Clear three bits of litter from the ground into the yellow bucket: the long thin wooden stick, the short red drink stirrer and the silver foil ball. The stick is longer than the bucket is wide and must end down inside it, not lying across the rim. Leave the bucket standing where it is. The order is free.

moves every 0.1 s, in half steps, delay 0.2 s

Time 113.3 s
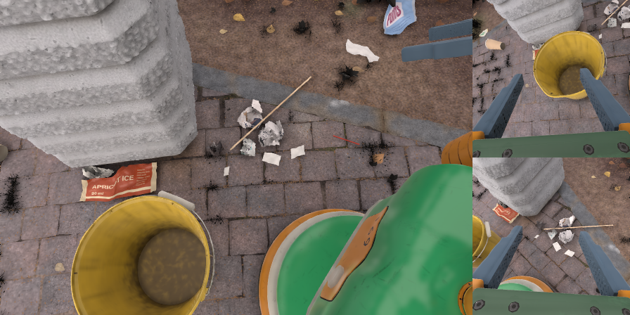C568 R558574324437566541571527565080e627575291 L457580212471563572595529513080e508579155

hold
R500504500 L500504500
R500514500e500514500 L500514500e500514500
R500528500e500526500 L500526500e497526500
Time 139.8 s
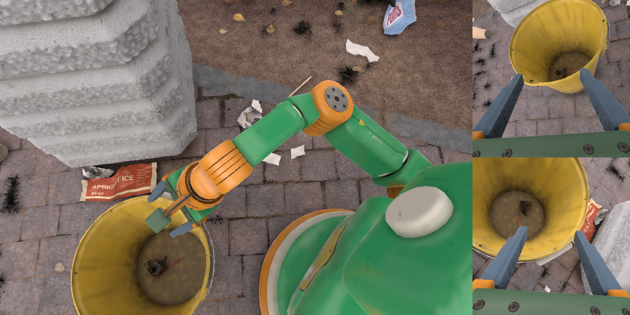C568 R462630277445583492444471577066e534595315 L457618212471563572595529513080e508616155

R564556589517508489500
R562560588517508489493
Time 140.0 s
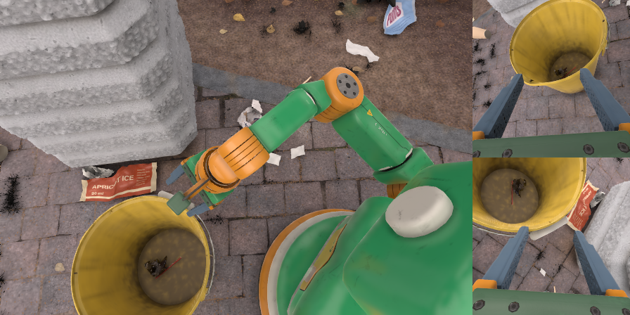C568 R467633285447585498445468577063e536595318 L457618212471563572595529513080e508616155

R559562585514506489500
R558564583513506490493
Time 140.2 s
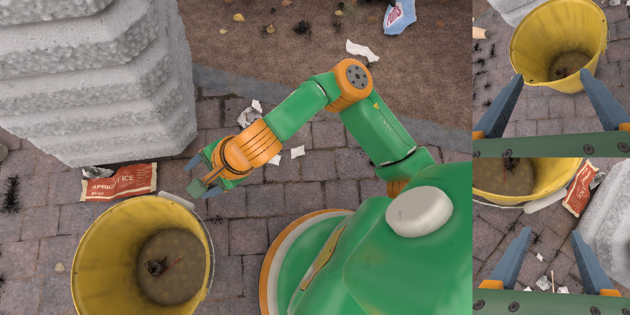C568 R474639294450586504446465577055e542597324 L457618212471563572595529513080e508616155

R558568583511506492500
R555568583513506493492
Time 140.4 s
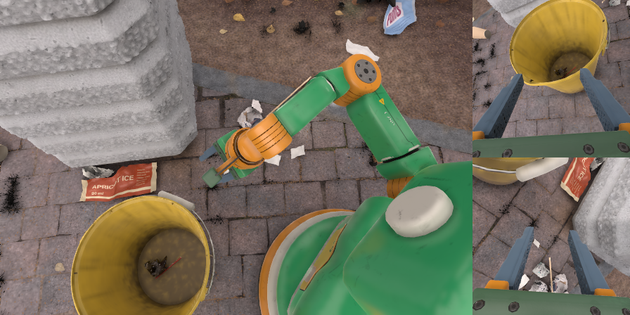C568 R480645303453588509446463576048e548600328 L457618212471563572595529513080e508616155

R554570582513504493500
R551574579513502493493
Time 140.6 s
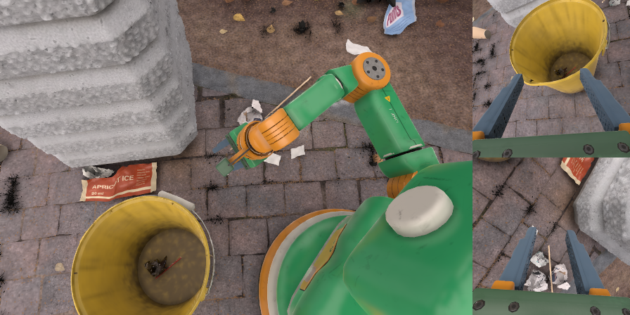C568 R486652311455588514447461575041e554604332 L457618212471563572595529513080e508616155

R550576578513502493500
R548576579514502494500
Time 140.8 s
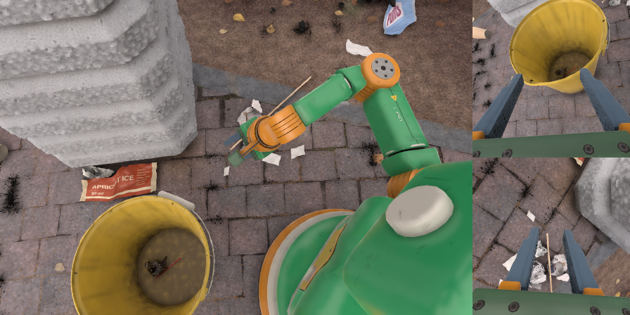C568 R491659320457588518447459574033e561608335 L457618212471563572595529513080e508616155

R545578579516500496500e547526501
R541580578516498496500
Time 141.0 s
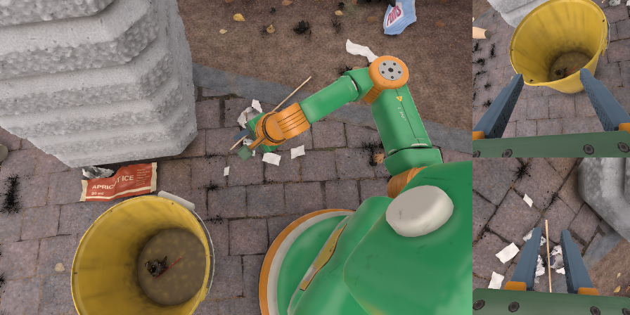C568 R497668330459588523446456572026e570614337 L457618212471563572595529513080e508616155

R534578571514496494500
R528572565514496494497
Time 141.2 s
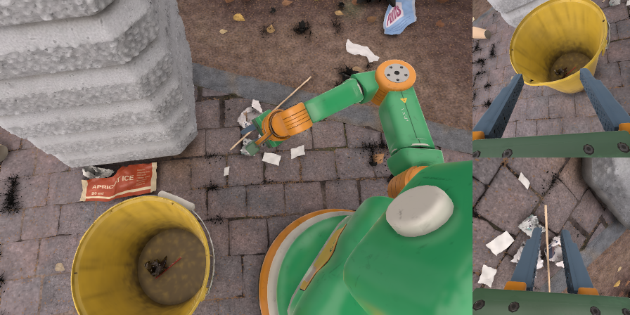C568 R501677338460587527445453570026e575616337 L457618212471563572595529513080e508616155

R520558551514496494500
R514542537511496497500
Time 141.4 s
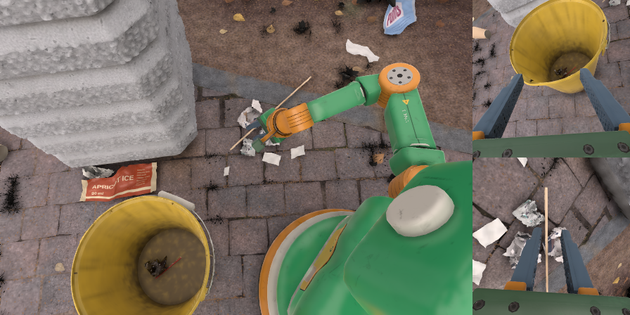C568 R504683344460587530444452567026e576618336 L457618212471563572595529513080e508616155

R507522518
hold
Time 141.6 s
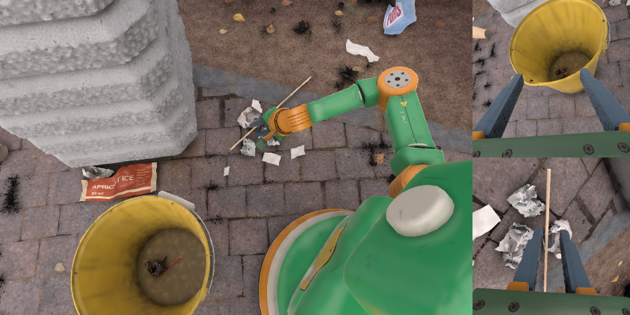C568 R506689349462586533442450564023e577620336 L457618212471563572595529513080e508616155

hold
hold
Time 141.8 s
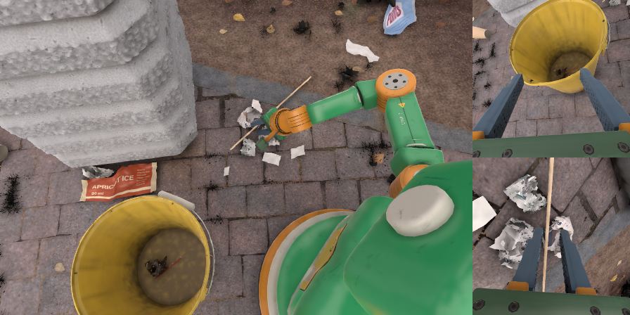C568 R507692351461586534441448562023e577621336 L457618212471563572595529513080e508616155

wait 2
R494516506501500499500
R487532510
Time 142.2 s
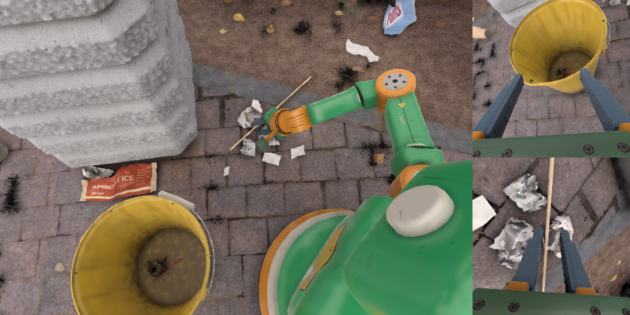C568 R507692351462586535441448562023e577621336 L457618212471563572595529513080e508616155

R482544510
R479546513
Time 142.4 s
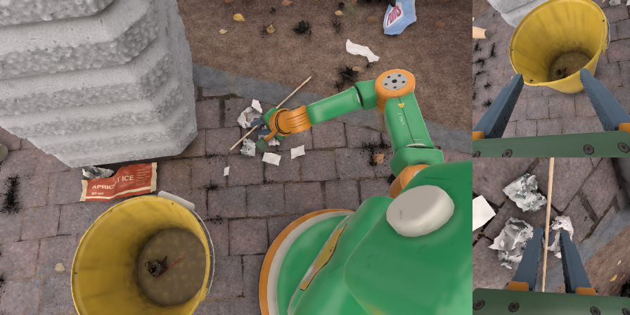C568 R506694352462586535441448562023e574622336 L457618212471563572595529513080e508616155

R480544511
R484536510
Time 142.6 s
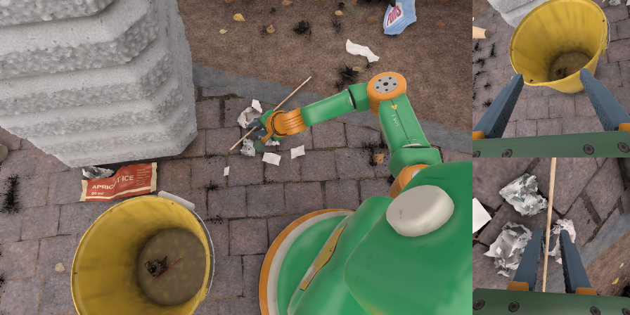C568 R505698353462586535441449562023e573624336 L457618212471563572595529513080e508616155

R492520506
hold
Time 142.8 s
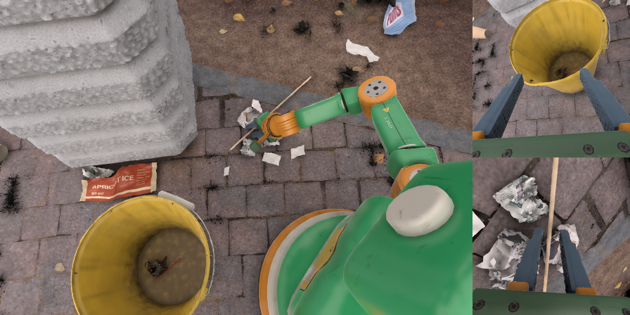C568 R502703354462586535440449562023e569626335 L457618212471563572595529513080e508616155

hold
R500500500500500500491
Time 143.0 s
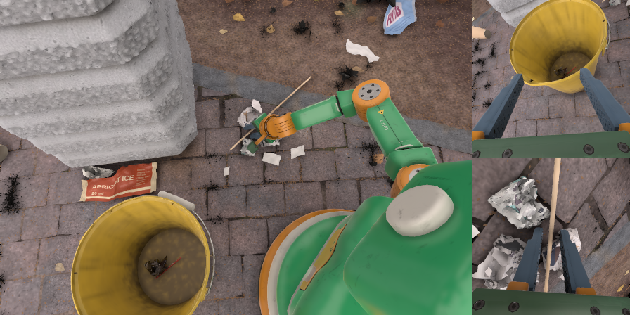C568 R501705355462586535440449562023e568628335 L457618212471563572595529513080e508616155

hold
R500500500500500500493
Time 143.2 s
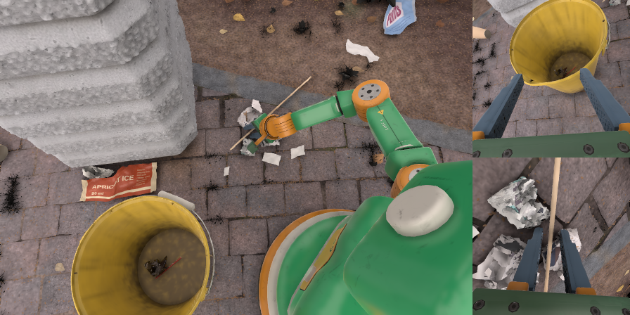C568 R501705355462586535440448562016e568628335 L457618212471563572595529513080e508616155

hold
R500498500501500501497
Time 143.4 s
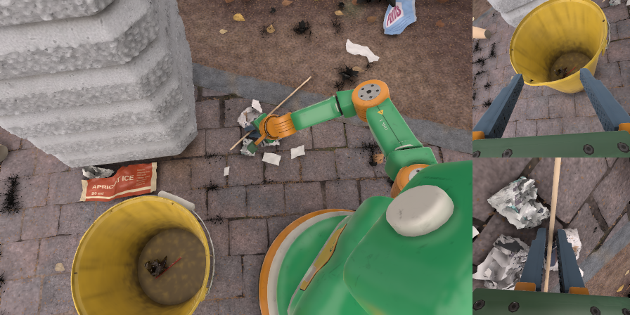C568 R501705355462586535440449562008e568628335 L457618212471563572595529513080e508616155

hold
R500498500500500500500
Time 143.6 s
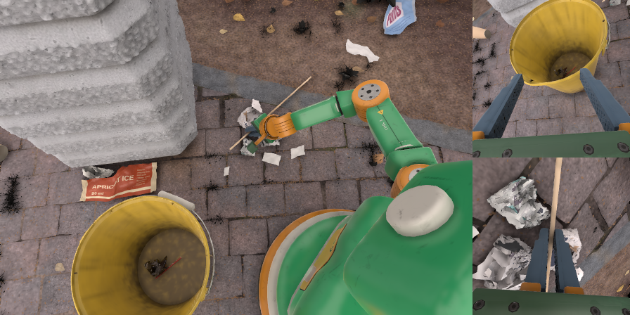C568 R501705355462586535440448562007e568628335 L457618212471563572595529513080e508616155

R500486500
R500470500500500500497
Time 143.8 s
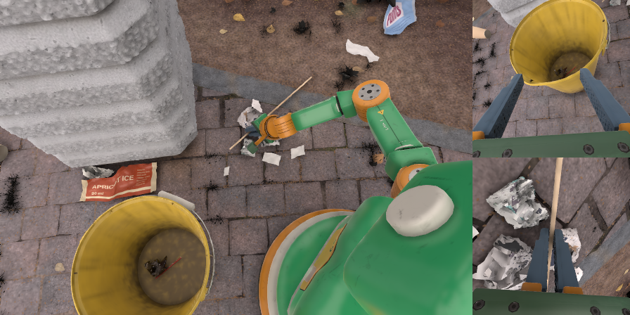C568 R501705355462585536441448561007e568628335 L457618212471563572595529513080e508616155

R501454499
R500446497
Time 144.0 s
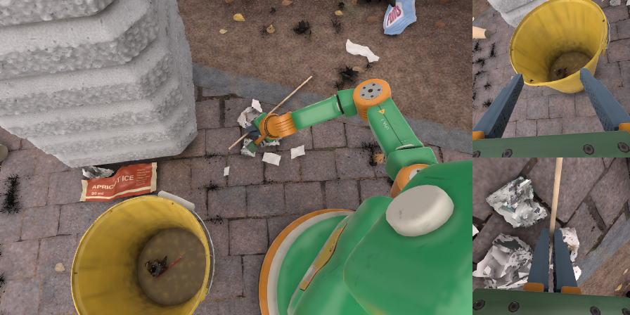C568 R501702355462585536441448561004e569626335 L457618212471563572595529513080e508616155

R500450500500498500497e508468506
R500464500e504474504
